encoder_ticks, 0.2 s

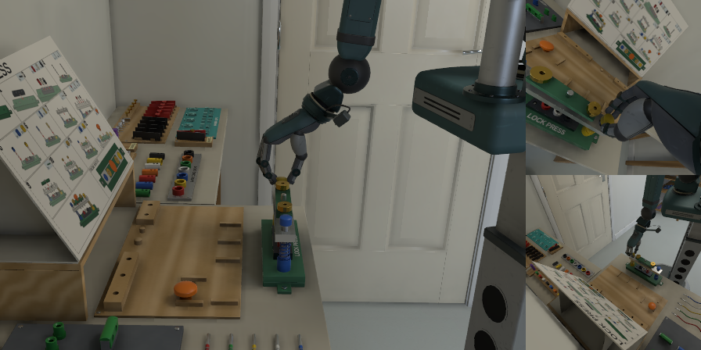R joints -67 41 133 -32 0, 220 407 122, 0 0 -100, 39 92 0, 18, tips 15 30 124, 24 63 125, 7 63 125. Torso joints 770. Base. Camera -808 759 558, 89 -27 -37, -28 -96 3
1290,2518,3564,1688,2046,18,15,30,124,24,63,125,7,63,125,770,0,0,2048

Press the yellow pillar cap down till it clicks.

1290,2514,3567,1688,2046,17,15,29,124,24,64,125,7,64,126,771,0,0,2048
